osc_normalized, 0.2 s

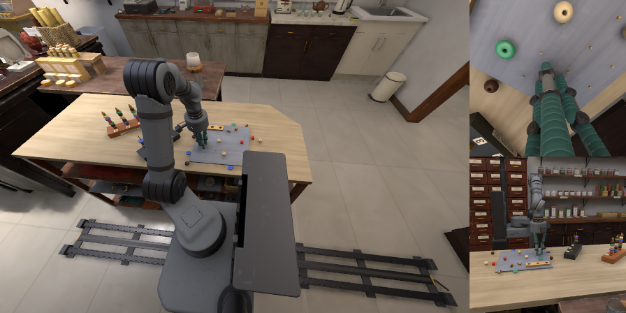R 170 -429 26, 0 -1 -100, -98 18 0, 20. Camera -53 96 661, 6 -59 -81, -100 -10 0

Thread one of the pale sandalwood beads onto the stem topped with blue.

[0.006, 0.000, 0.063, 0.000, 0.000, 0.000, 0.83]
